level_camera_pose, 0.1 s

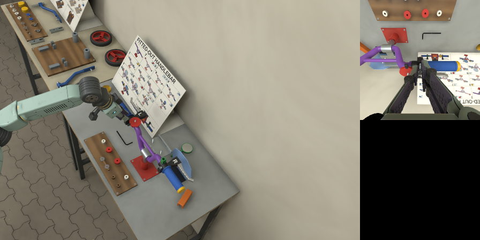R -87 1020 803, 41 87 28, -56 1 83, 8. Base. Camera 1263, 11 78 62, 99 -14 0
R478755451541587528444501583008 B500500500

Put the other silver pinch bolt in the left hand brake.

R478756451542587528444501583000
